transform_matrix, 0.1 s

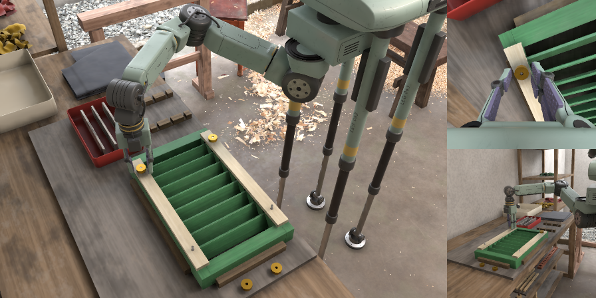R 748 -65 104, -1 0 -100, -92 38 0, 38. Base. Camera 1007 747 981, -39 -59 -71, -83 56 0
matrix: -0.381 -0.925 -0.006 0.748 -0.925 0.381 -0.002 -0.065 0.004 0.005 -1.000 0.104; gripper: 0.038
base: 0.000 0.000 0.000

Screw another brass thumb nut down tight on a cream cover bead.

matrix: -0.232 -0.973 -0.005 0.747 -0.973 0.232 -0.003 -0.061 0.004 0.005 -1.000 0.118
